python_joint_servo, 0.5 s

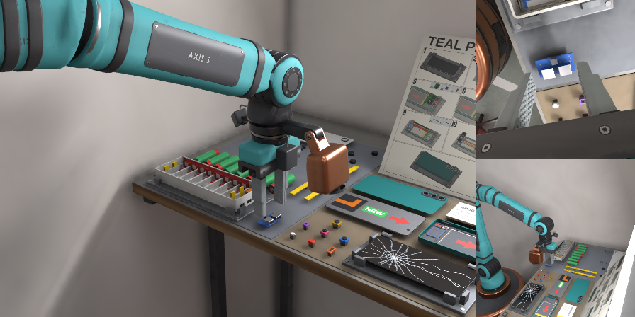R joints 37 -3 116 0 68 88, 488 -327 845, 0 0 -100, 81 -58 0, 46. Camera -405 -367 1337, 90 10 -41, 10 -100 -2
arm.servo_j([0.652, -0.058, 2.017, -0.005, 1.180, 1.540])
arm.gripper.move(0.046)

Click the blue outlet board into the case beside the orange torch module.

arm.servo_j([0.653, -0.048, 2.041, -0.005, 1.146, 1.539])
